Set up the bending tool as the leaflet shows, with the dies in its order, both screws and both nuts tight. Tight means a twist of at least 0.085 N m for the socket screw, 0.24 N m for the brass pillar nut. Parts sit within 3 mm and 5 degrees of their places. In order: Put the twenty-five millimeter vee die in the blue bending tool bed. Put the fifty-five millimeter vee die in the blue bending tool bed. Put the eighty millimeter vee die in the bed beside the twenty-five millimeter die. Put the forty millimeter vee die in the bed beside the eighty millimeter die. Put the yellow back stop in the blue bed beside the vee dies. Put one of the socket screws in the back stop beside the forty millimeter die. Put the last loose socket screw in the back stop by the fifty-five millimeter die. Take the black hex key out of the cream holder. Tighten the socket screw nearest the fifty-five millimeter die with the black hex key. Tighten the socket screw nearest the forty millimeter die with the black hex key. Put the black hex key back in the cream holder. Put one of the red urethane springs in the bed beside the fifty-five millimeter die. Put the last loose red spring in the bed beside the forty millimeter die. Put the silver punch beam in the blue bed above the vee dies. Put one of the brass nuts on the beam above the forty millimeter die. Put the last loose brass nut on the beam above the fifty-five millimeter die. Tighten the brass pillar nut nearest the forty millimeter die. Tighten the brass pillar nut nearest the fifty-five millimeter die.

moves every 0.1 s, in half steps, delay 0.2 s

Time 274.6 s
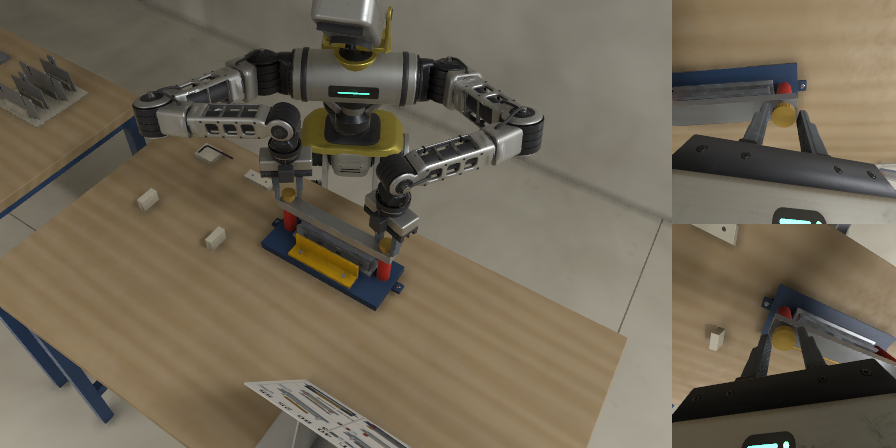C550 R478743473500600500600500507038e409699490 L533744438500600500564500423038e597690471

R500500502500500500462 L500500500500500500462
hold
R500500500
hold
R500500500500508500500 L500500500500506500500
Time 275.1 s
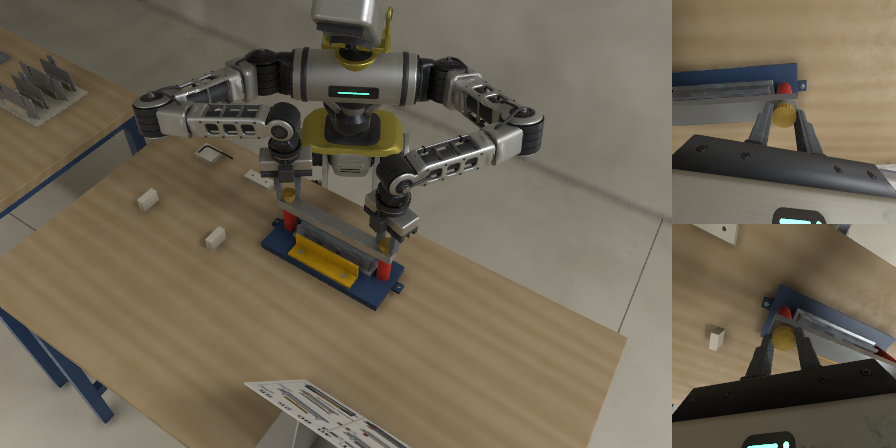C550 R478743473500600500600500507030e409699490 L533744438500600500564500423030e597690471

R500500500500548500500e502490502 L500500500500532500500
R500500500500592500500 L500500500500558500500
R500502500500610500500 L500500500500570500500e500502500
R500502500500612500500 L500500500500572500500
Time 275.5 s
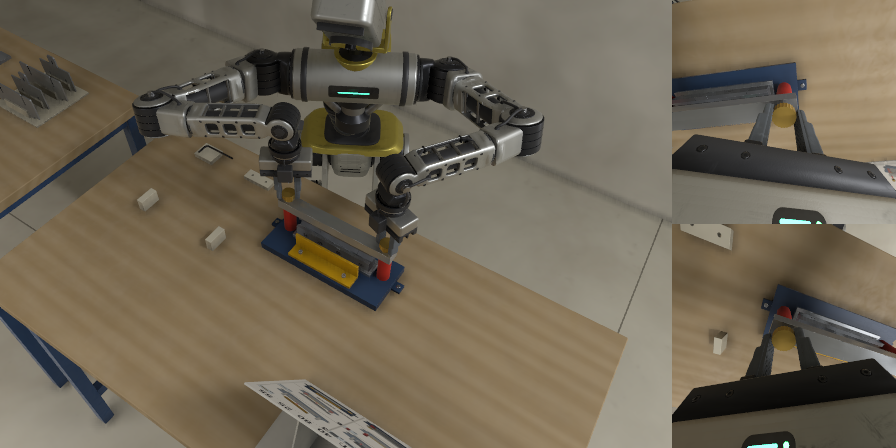C550 R478743473500600500600500499030e409699490 L533744438500600500560500420030e597690471

R502502500500614500500e501482504 L500500500500574500500
R502502500500614500500 L500500500500574500500
R502502500500614500500 L500500500500572500500
R502502500500612500500 L500500500500572500500e502504500
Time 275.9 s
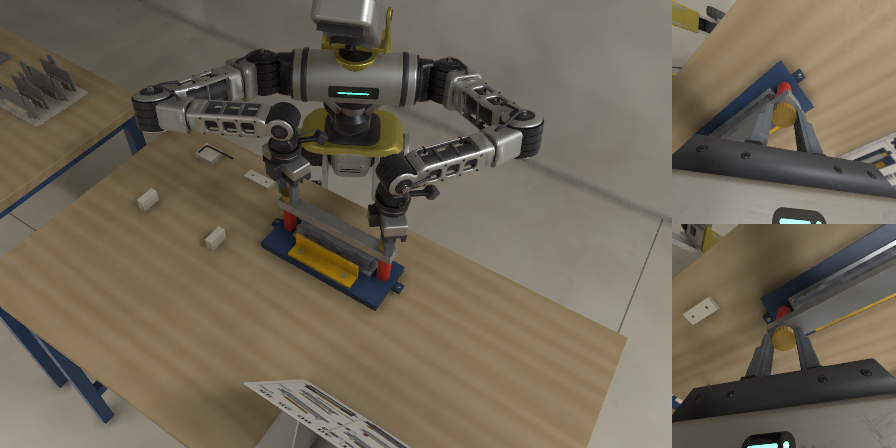C550 R478743473500600500567500426030e409696491 L533744438500600500511500401030e597691470

R502502498500612500500 L500500500500574500500
R502500498500614500500e501482504 L500500500500574500500
R502500498500614500500 L500500500500572500500
R502500498500614500500 L500500500500572500500
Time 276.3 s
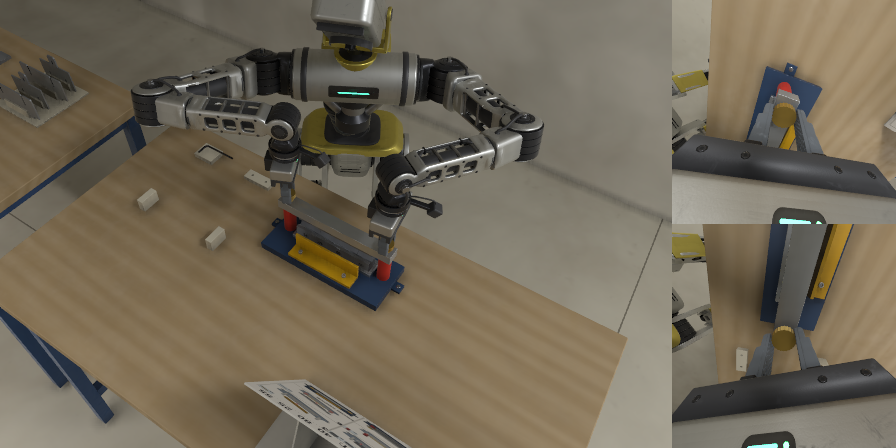C550 R478743473500600500476500403030e409693492 L533744438500600500450500413030e597693470

R502500498500614500500e501482506 L500500500500574500500
R502500498500612500500 L500500500500574500500e500502500
R500500498500612500500 L500500500500574500500
R500500498500606500500 L500500500500568500500
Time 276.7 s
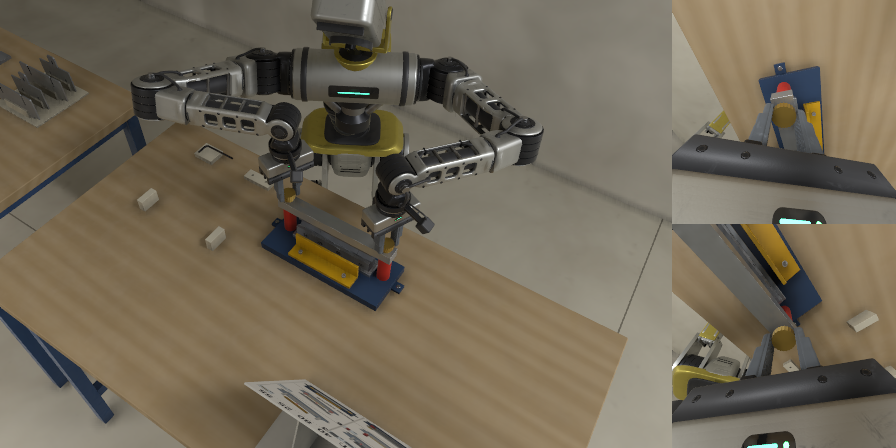C550 R478743473500600500410500456030e409689493 L533744438500600500412500453030e597695469

R500500498500566500500 L500500500500544500500
R500500498500524500500
hold
hold
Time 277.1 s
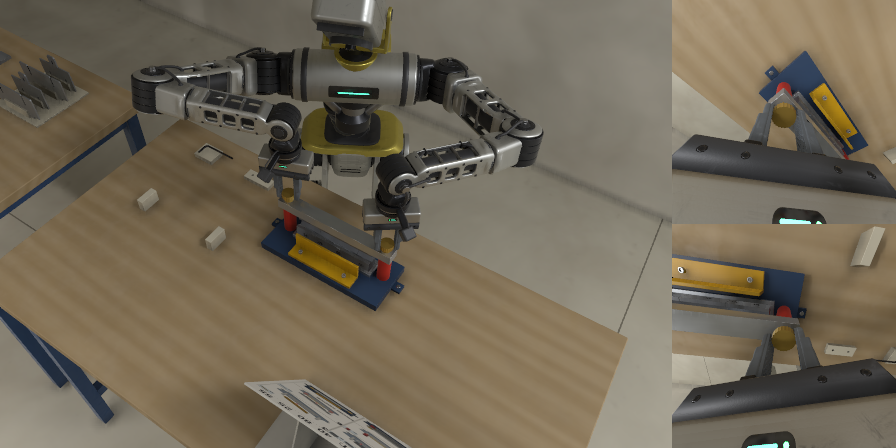C550 R478743473500600500403500524030e409687494 L533744438500600500400500495030e597696469

R500500498500504500520 L500500500500504500520
hold
hold
hold
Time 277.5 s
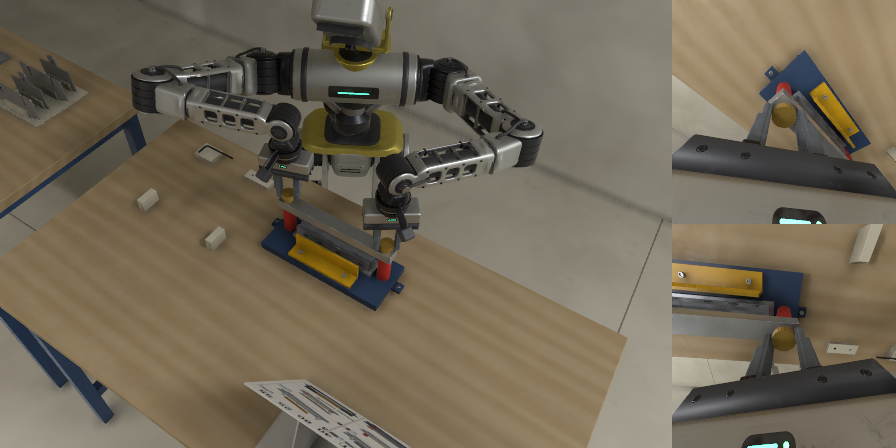C550 R478743473500600500403500525030e409687494 L533744438500600500400500496033e597696469

hold
hold
R500490500 L500492500
R500478500 L500482500
R496462501 L502468502
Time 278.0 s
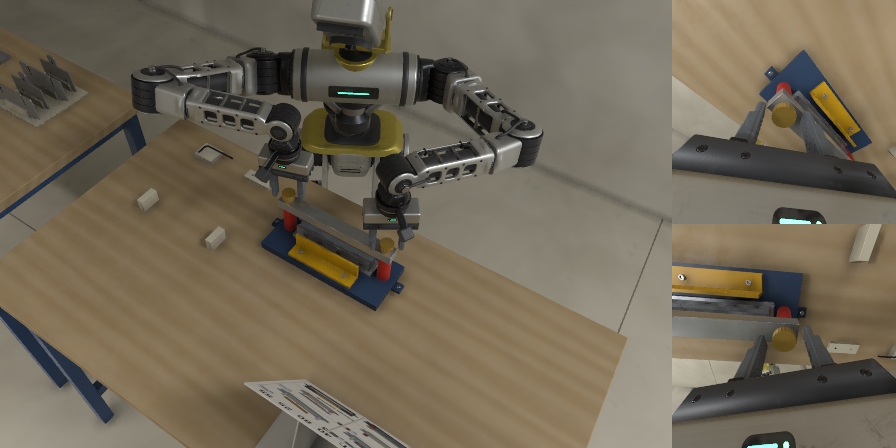C550 R478743473500600500404500527050e409687494 L533744438500600500400500498050e597696469

R486450503 L507456503
R465446507 L518450511e513472512
R441454510 L534452518e528474519
R413470514 L555460528e551484528
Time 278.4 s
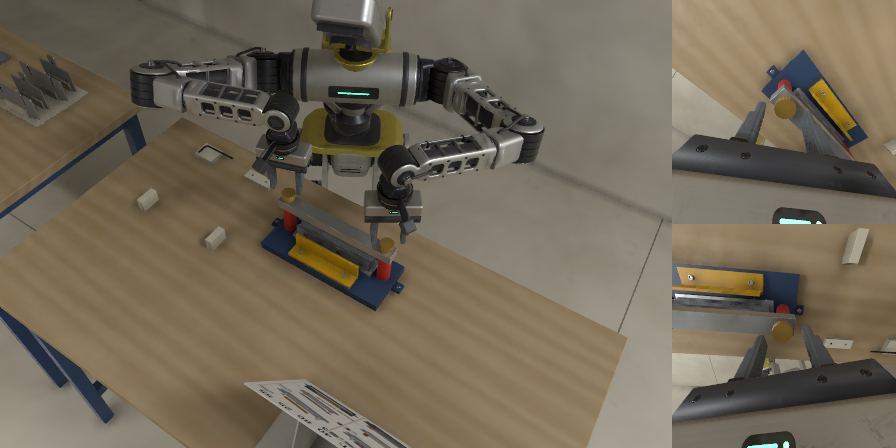C550 R477735473500600500404500527050e408684496 L533737438500600500400500498050e597693470

R395486517 L573472538
R396496519 L584484544
R406500517 L592494549
R429502512 L595502548
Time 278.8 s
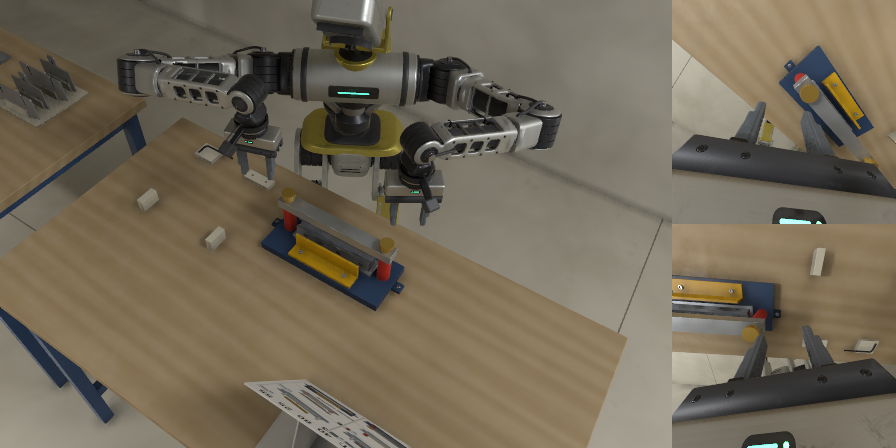C550 R459728476500600500404500527050e397688510 L545728444500600499400500498050e608690476

R453504508 L594506548e575518568
R478502502 L584506542e563514567
R494500501 L571504537
L552504526
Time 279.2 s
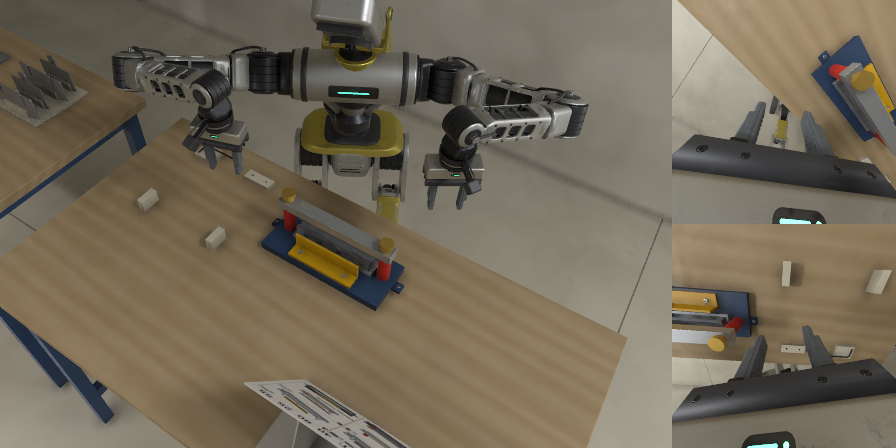C550 R443728479501600500404501527050e390695523 L565728455500600499400500498050e626693490

L532502516
L516502507
hold
L500500500
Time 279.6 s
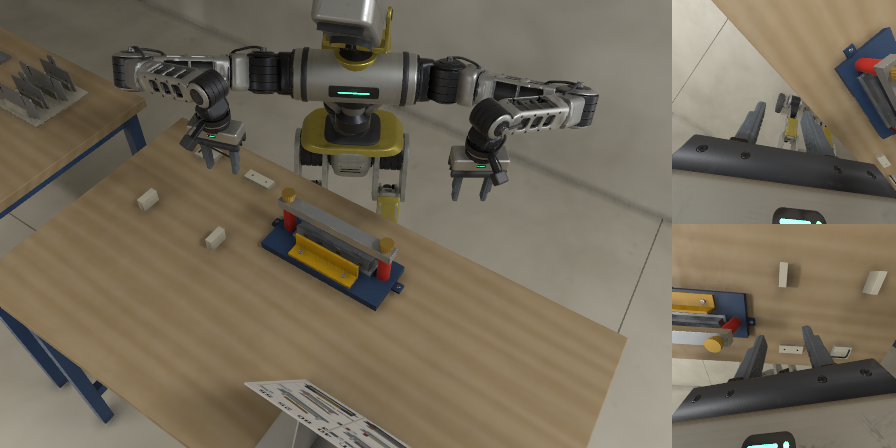C550 R442728479500600500404500527050e389696523 L577729461500600500400500498050e634696500

hold
hold
hold
hold
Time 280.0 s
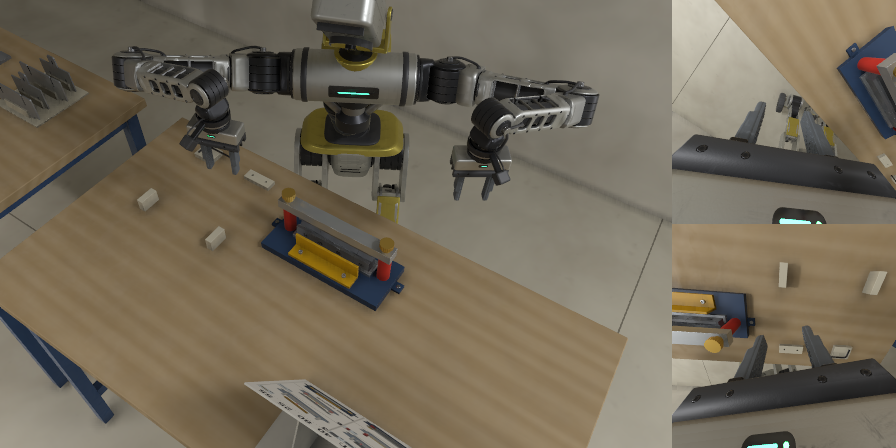C550 R442728479500600500404500527050e389696523 L578729461500600500400500498050e634697500

hold
hold
hold
hold
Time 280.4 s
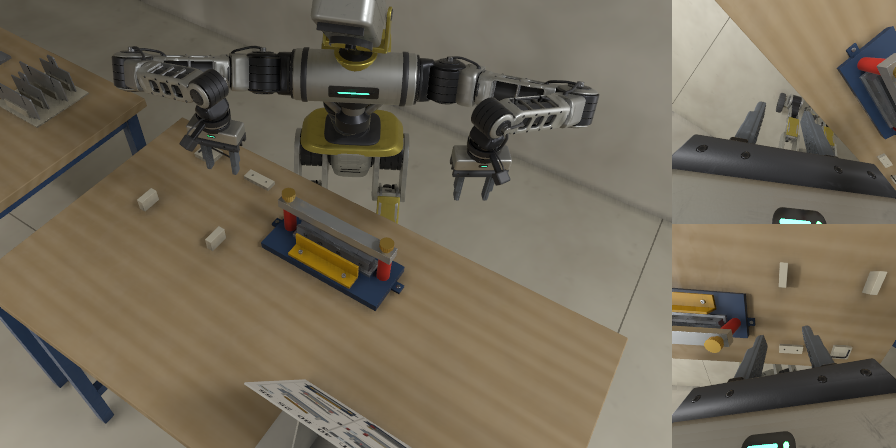C550 R442728479500600500404500527050e389696523 L578729461500600500400500498050e634697500

hold
hold
hold
hold
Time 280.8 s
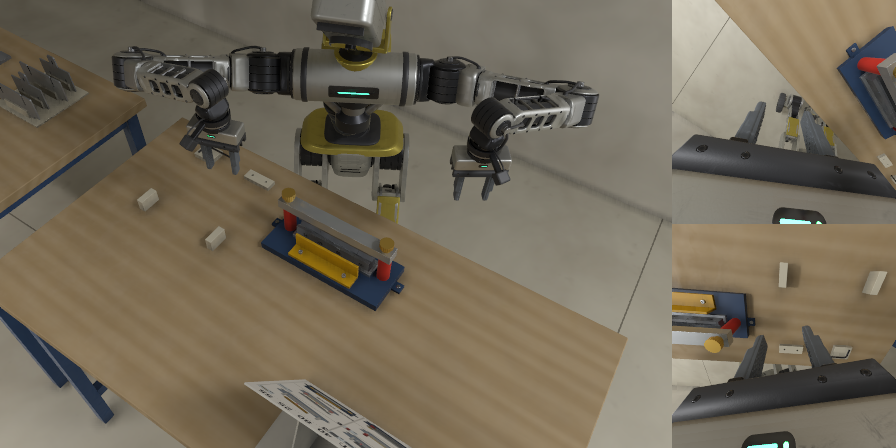C550 R442728479500600500404500527050e389696523 L578729461500600500400500498050e634697500

done
